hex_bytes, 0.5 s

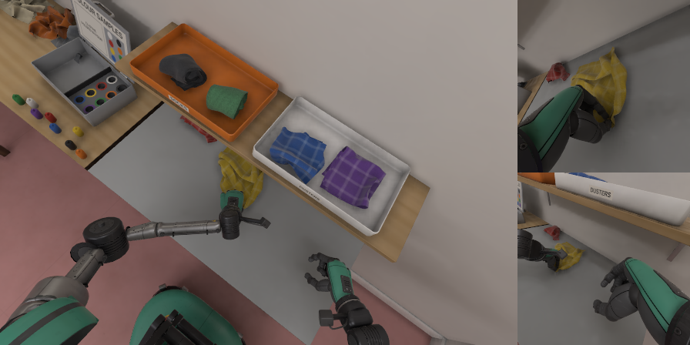R 230 774 62, -41 88 25, 27 -14 95, 16, tips 15 25 124, 15 68 125, 6 43 74, -10 40 66, -22 39 59. L 29 964 280, 1 100 2, -5 2 -100, 0, tips 16 -40 122, 17 -55 124, 7 -45 63, -10 -43 56, -22 -42 51. Base. Camera 978, 10 91 40, 99 -11 0

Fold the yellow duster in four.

800800800800800800D588008008008008008008008008008008008008008008007F684871D7FD82D899FFF8037F180280D81B7FA800800800800800800800800800800800800
